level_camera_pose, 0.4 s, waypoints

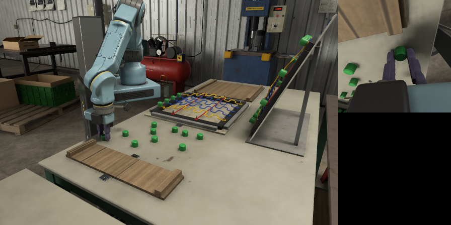R -218 364 726, 0 100 0, -85 0 53, 21. Base. Camera 375, 0 36 93, 100 0 0
R446591432500600500415500553021 B500500500

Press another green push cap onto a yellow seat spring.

R446590432500600500415500553000
